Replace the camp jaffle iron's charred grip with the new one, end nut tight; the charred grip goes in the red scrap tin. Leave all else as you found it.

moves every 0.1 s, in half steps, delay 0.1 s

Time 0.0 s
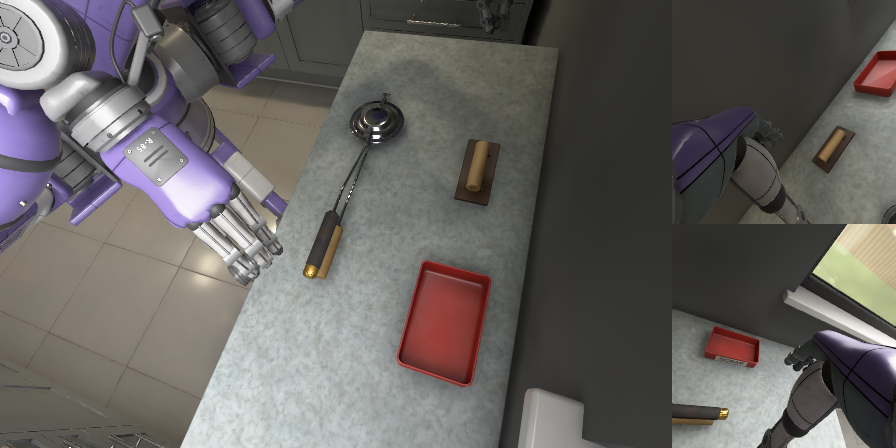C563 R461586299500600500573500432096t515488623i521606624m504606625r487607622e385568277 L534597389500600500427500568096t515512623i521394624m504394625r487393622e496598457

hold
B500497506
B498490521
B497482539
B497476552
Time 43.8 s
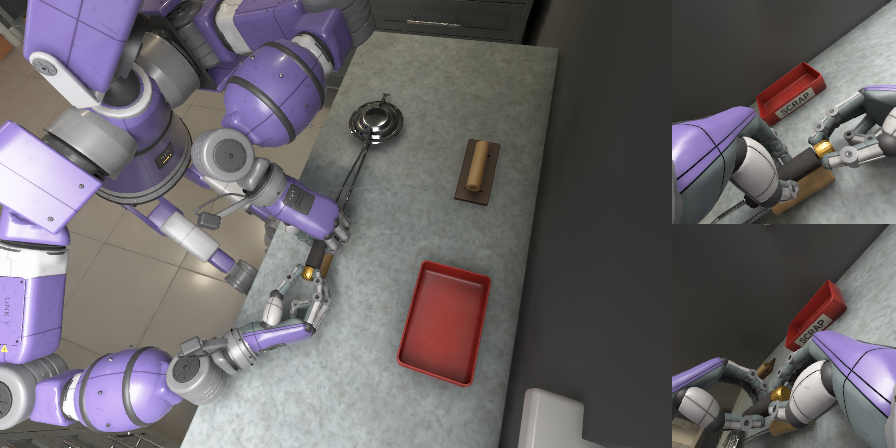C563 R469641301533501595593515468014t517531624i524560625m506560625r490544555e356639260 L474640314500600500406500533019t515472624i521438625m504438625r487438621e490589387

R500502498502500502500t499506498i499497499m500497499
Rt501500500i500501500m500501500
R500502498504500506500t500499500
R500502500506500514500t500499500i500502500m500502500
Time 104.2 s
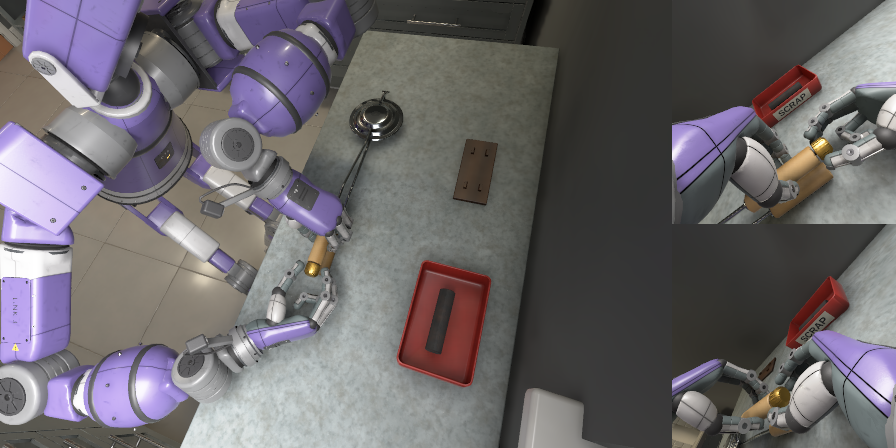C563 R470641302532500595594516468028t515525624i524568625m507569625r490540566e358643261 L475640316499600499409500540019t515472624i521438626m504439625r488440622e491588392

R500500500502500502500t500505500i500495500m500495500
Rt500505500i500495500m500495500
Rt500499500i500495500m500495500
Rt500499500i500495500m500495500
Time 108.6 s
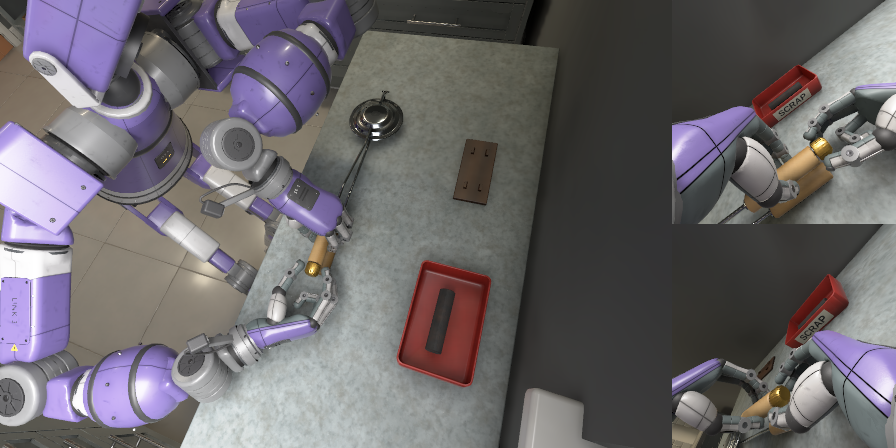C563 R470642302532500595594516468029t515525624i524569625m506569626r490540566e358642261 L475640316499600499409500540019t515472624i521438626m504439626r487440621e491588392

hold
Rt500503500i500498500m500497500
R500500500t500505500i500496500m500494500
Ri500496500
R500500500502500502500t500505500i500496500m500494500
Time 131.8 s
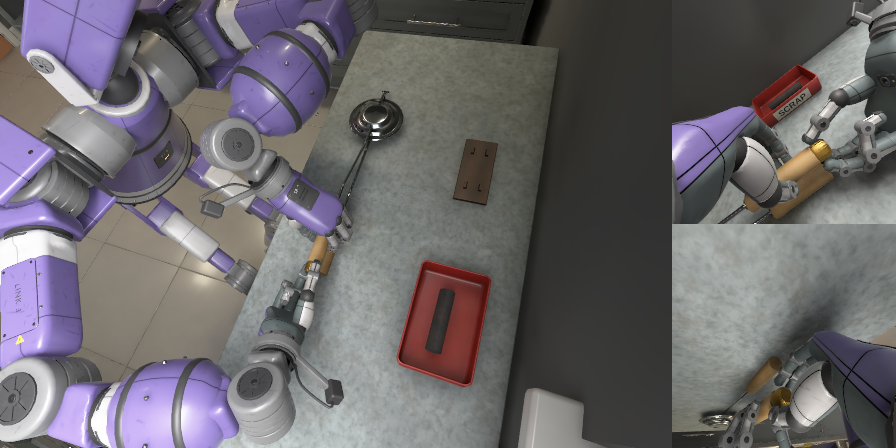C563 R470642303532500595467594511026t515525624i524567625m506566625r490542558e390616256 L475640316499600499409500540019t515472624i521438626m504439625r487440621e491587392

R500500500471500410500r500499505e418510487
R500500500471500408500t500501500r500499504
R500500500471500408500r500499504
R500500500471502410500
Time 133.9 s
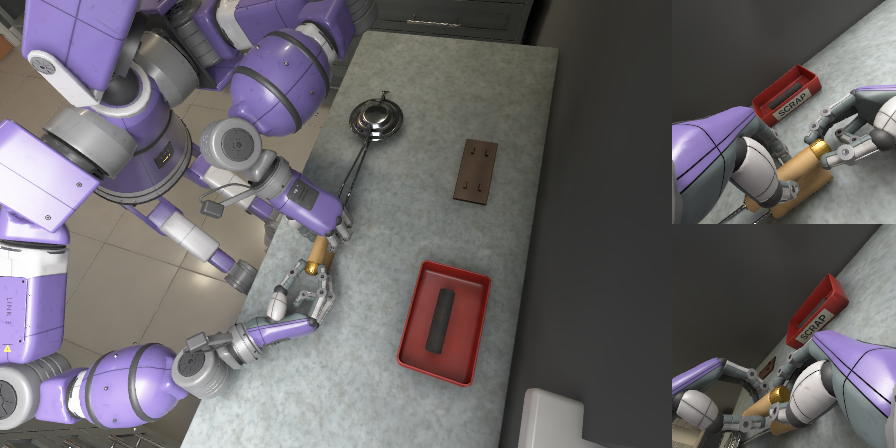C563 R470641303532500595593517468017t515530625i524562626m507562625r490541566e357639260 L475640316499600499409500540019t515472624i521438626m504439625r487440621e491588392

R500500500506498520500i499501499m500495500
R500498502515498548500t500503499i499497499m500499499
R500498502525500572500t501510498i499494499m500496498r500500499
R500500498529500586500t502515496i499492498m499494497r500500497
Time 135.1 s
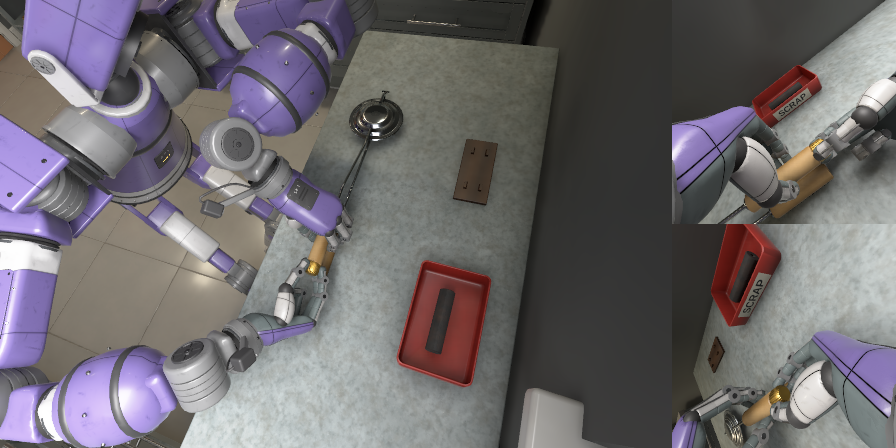C563 R470642303532500595550585483013t514531624i524560625m506559625r490541559e366621254 L475640316499600499409500540019t515472624i521438626m504439625r487440621e491587392

R500500498514500542500
R500500498516500546500
R500500498516500546500r500501499
R500500498514500546500
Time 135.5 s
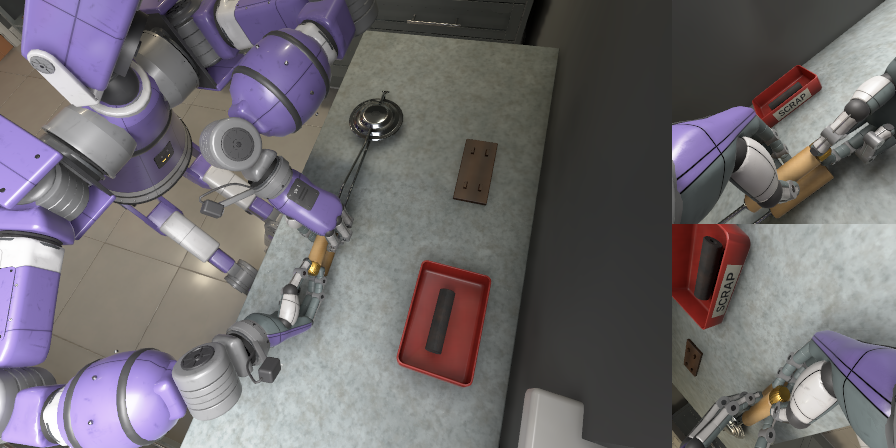C563 R470641303533500595522597493013t514531624i524560625m506559625r490542556e372618253 L475640316499600499409500540019t515472624i521438626m504439625r487440621e491587392

R500500498514500544500
R502500498514500544500
R502500498516500546500e542486506
R500500498516500546500
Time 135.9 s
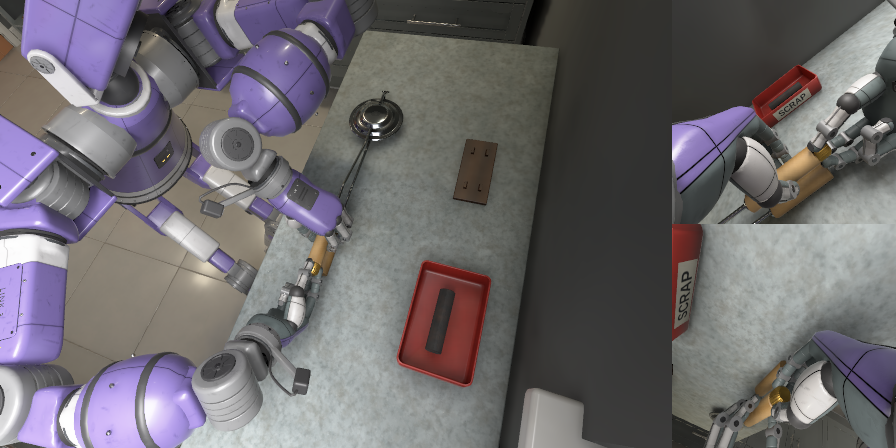C563 R470641303533500594490599503014t513531624i524559625m506560625r490543556e380616254 L475640316499600499409500540019t515472624i521438626m504439625r487440621e491587392

R500500500516500546500t508523492
R500502498516500546500
R500502498514500544500
R500502498514500544500
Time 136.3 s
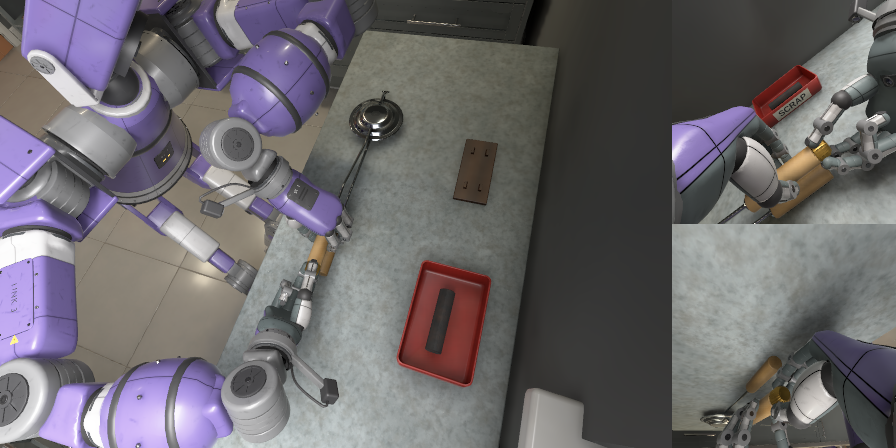C563 R470641303533500594458590514014t513531624i524560625m506560625r490543556e389615256 L475640316499600499409500540019t515472624i521438626m504439625r487440621e491587392

R500502498516500546500
R500502498516500546500
R500502498510500530500
Rt509523491i497489495 Lt499486496i499509497r501503499
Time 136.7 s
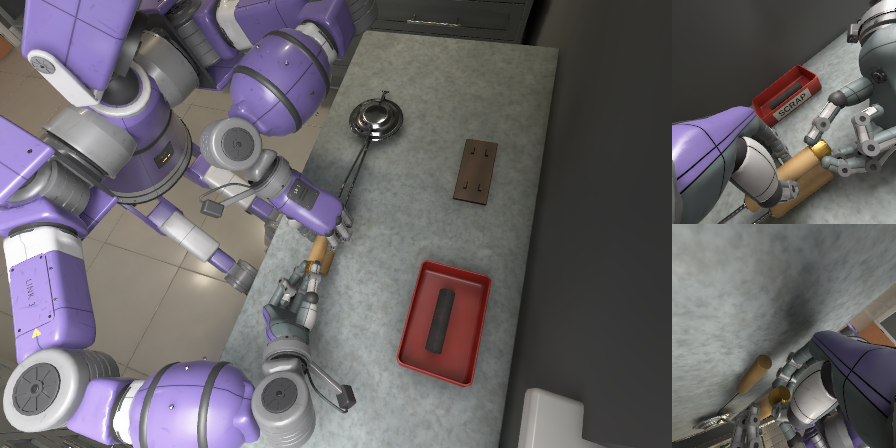C563 R470641303533501595433570523014t512531624i524559625m506561625r490543556e397615258 L475640316499600499409500540019t515472624i521438626m504439625r487440621e491587392

R500502500502500504500
hold
Rt509520493i498490496m499490496 Lt500488497i500508498m500503499
R500502498500500498500t504509498i499496499m500496499 Lt500495499i500503499m500501500r500501500
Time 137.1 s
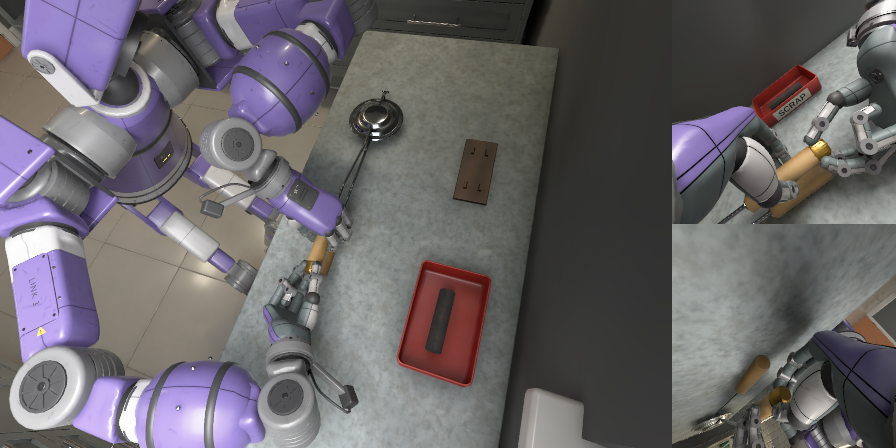C563 R470641303532501595431568523014t512531624i524559625m506561625r490543556e398616259 L475640316499600499409500540019t515472624i520438626m504439625r488440621e491587392

R500502498500500496500t499500500i501500500m500501500 Lt500501500i500499500m500499500r500499500
R500502498498500492500t500499500i500501500 Lt500501500i500499500m500499500r500499500
R500502498496500486500t500499500i500502500m500502500 Lt500502500i500498500m500498500r500498500
R498500498492500476500t501498500i500502500m500503500e478490490 Lt500502500i500498500m500497500r500497500
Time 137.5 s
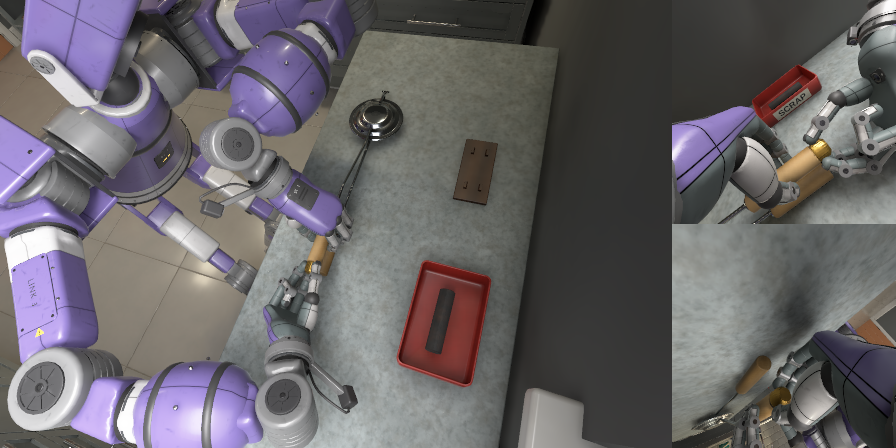C563 R470641303532500595434572522018t511529624i524561625m506562626r490543556e398616259 L475640316499600499409500540022t515474624i521437626m504438626r488439622e491587392

R498500494490500468500t501496500i500505500m500505500 Lt500504500i500495500m500495500r500495500
R494498482490500468500t502491500i500510500m500510500r500498505 Lt500509500i500489500m500489500r500489500
R490500468490500472500t502491500i500512500m500511500r500499505 L500498500t500510500i500487500m500487500r500485500
R486496458490500472500t502494500r500500506 L500478500t500506500
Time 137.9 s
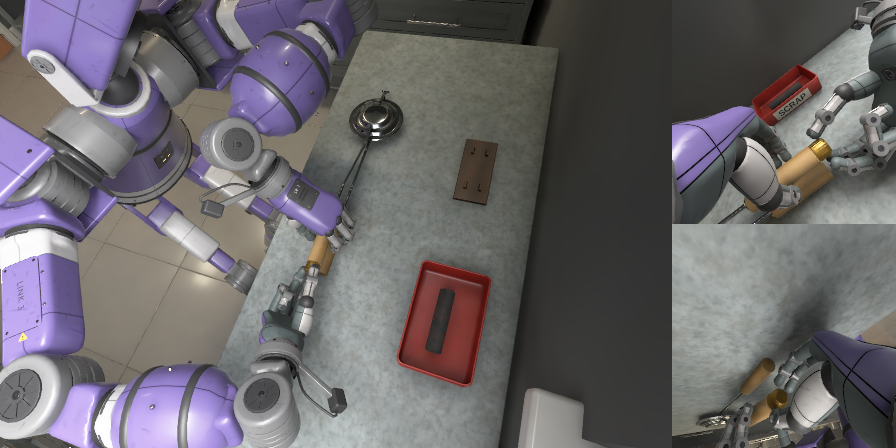C563 R469641300532500595451585517031t513522624i524568625m506569626r490542558e392615257 L475640316499600499409500540036t515480624i521429626m504430626r487431622e491587392

R483490452490500472500r500499506 L500454500r500494500
R481468448494500480500i499502500 L500434500
R481444444t501500500 L500426500
R483438450r500500501 L500424500
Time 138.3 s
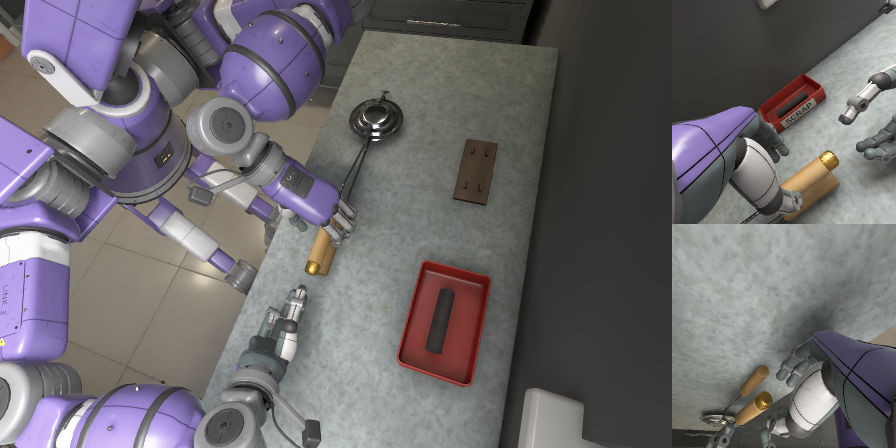C563 R466637290532500595466593512041t514518624i524575625m506575626r490540565e385613255 L475630316499600499409500540047t515484624i521422626m504422626r487422622e490584392

R488448462r500500501 L500426500e484460502
R492470478 L500436500e486464506
R496488492 L500450500
L500472500
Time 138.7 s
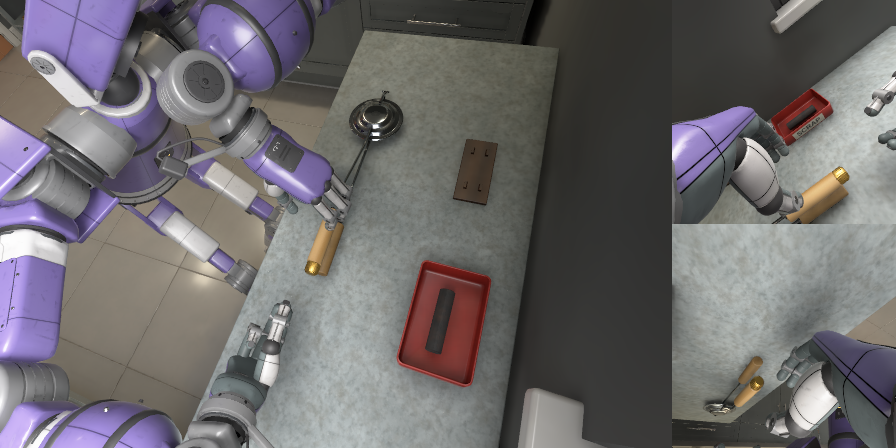C563 R463628283532500595466593512041t515519624i523575625m506575626r490540566e384609254 L475615316499600499409500540047t515484624i521422626m504422626r487422622e487576393

L500488498
hold
L500500500
hold
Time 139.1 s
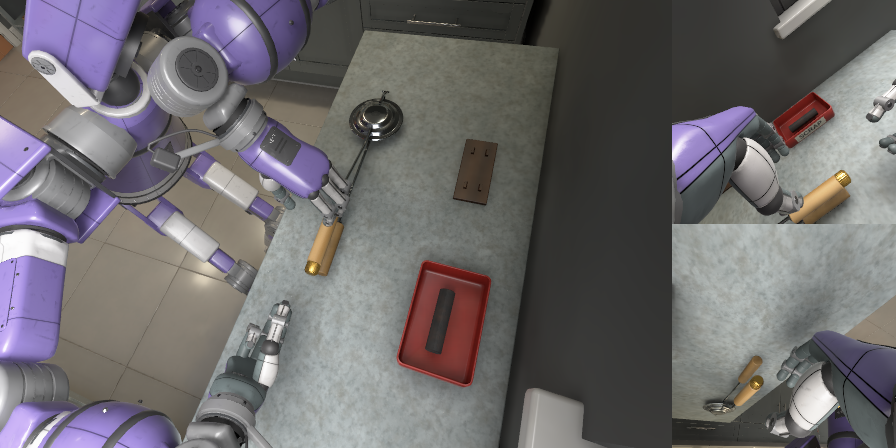C563 R463628283532500595466593512041t515519624i523575625m506575626r490540566e384609254 L475612316499600499409500540047t515484624i521422626m504422626r487422622e486574393

hold
hold
hold
hold
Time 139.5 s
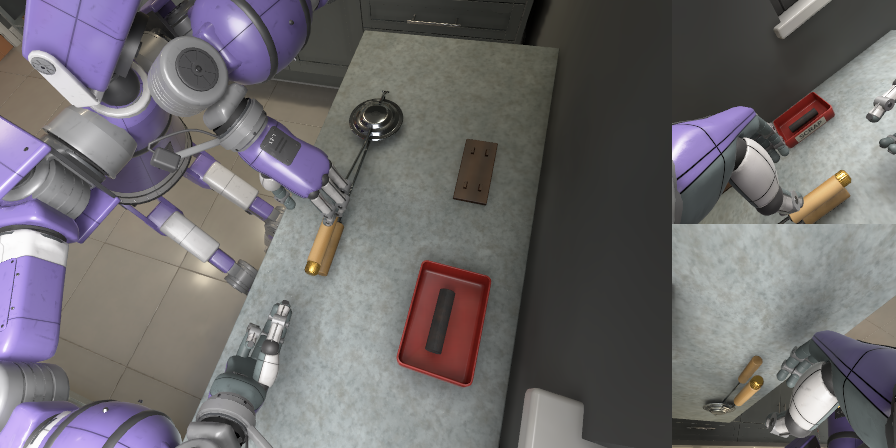C563 R463628283532500595466593512041t515519624i523575625m506575626r490540566e384609254 L475612316499600499409500540047t515484624i521422626m504422626r487422622e486574393

hold
hold
hold
hold
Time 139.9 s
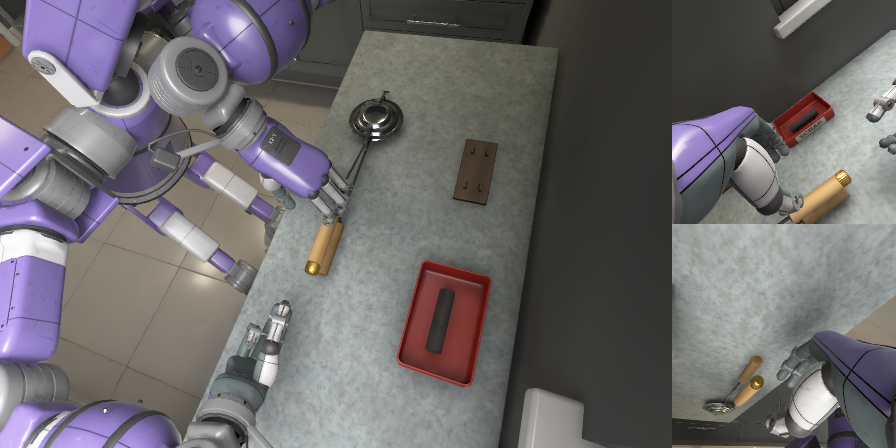C563 R463628283532500595466593512041t515519624i523575625m506575626r490540566e384609254 L475612316499600499409500540047t515484624i521422626m504422626r487422622e486574393

done
